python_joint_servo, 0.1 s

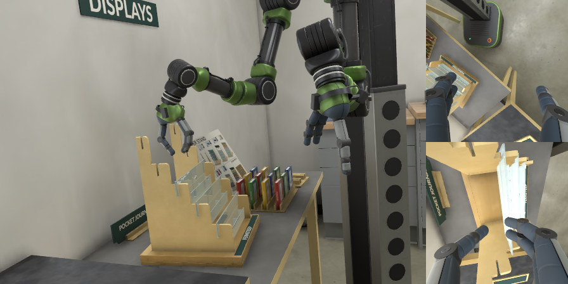R joints -29 20 91 -24 -90 -123, 558 23 303, -8 15 -98, -86 49 15, 27, tips 0 -23 145, 12 21 146, -12 21 147. L joints 49 -6 129 -16 -103 -145, 281 463 325, 0 -26 -97, 0 97 -26, 126, tips 0 75 145, 12 -74 147, -12 -74 147. Torso joints 781. Base. Camera 665 1210 504, -18 -97 -16, -97 20 -11
right.servo_j([-0.510, 0.353, 1.593, -0.424, -1.575, -2.155])
right.gripper.move(0.027)
right.move_thumb(0.000, -0.023, 0.145)
right.move_index(0.012, 0.021, 0.146)
right.move_middle(-0.012, 0.021, 0.147)
left.servo_j([0.859, -0.110, 2.253, -0.286, -1.796, -2.537])
left.gripper.move(0.126)
left.move_thumb(0.000, 0.075, 0.145)
left.move_index(0.012, -0.074, 0.147)
left.move_middle(-0.012, -0.074, 0.147)
torso.move(0.781)
base.move(0.000, 0.000, 0.000)

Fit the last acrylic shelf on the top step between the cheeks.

right.servo_j([-0.359, 0.360, 1.681, -0.378, -1.621, -2.042])
right.move_middle(-0.012, 0.022, 0.147)
